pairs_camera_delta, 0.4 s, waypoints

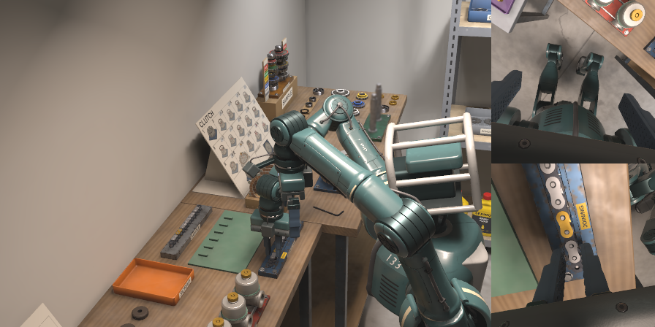R 78 246 1806, 6 87 48, 93 12 -34, 19. L 99 113 1381, 6 87 48, -4 -48 88, 110. Base. Camera 1140, -6 -87 -48

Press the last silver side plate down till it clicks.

R: position x=+0 y=-1 z=-1 rotation rx=-0.1 ry=-0.4 rz=-0.2 grip=-10 | L: position x=+0 y=+0 z=+0 | base forward=+0 left=+0 turn_left=+0.0
